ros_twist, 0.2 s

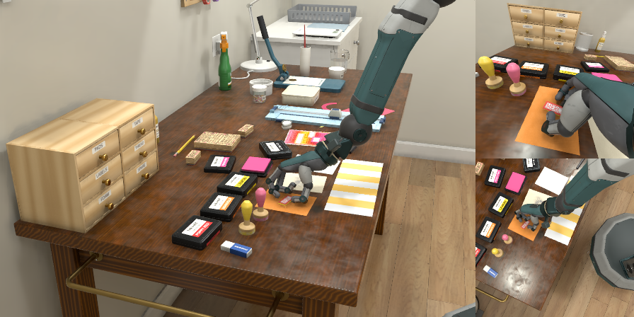R 262 634 1, -30 48 -82, 85 53 0, 17, tips 17 24 107, 17 69 108, 6 43 74. Camera -713 1205 606, 83 -38 -40, -42 -91 -1

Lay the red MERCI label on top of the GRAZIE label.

twist: {linear: {x: -0.002, y: -0.003, z: 0.051}, angular: {x: 0.00, y: 0.00, z: 0.00}}
gripper: {position: 0.033}
thumb: {thumb_x: -0.012, thumb_y: -0.063, thumb_z: 0.035}
index: {index_x: -0.009, index_y: 0.065, index_z: 0.035}
middle: {middle_x: 0.000, middle_y: 0.000, middle_z: 0.000}
